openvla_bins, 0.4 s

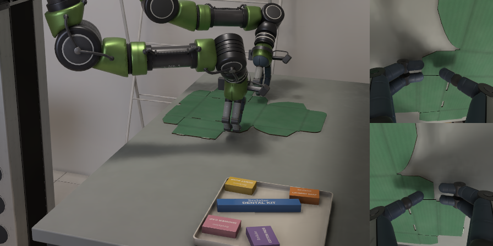R 132 9 1543, 3 90 44, -32 43 -85, 24, tips 0 -21 129, 12 20 131, -12 20 131. L 227 -88 1811, -5 97 23, -31 21 -93, 24, tips 0 21 130, 12 -20 130, -12 -20 130. Base. Camera 558, 2 -94 -35

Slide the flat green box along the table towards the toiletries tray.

127 137 132 129 127 129 49 128 128 128 128 128 128 128 128 128 128 137 134 127 128 128 50 128 128 128 128 128 128 128 128 128 128 128 128
